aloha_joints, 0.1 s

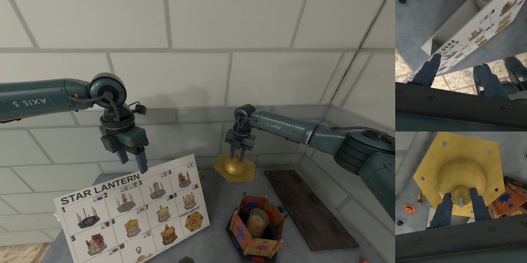R joints 85 34 -88 73 -94 88 77, 563 -210 201, 0 -1 -100, -60 -80 1, 31. L joints 113 42 -100 110 -72 90 -145, 415 157 333, 0 1 -100, -52 -85 -1, 68. Torso joints 488. Base. Camera 119 -6 618, 85 -6 -53, -7 -100 0
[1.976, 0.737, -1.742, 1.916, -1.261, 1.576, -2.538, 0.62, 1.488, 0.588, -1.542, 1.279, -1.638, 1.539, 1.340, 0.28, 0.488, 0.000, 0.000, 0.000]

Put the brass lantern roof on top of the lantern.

[1.976, 0.738, -1.742, 1.919, -1.261, 1.575, -2.537, 0.62, 1.549, 0.620, -1.512, 1.402, -1.602, 1.617, 1.473, 0.20, 0.488, 0.000, 0.000, 0.000]
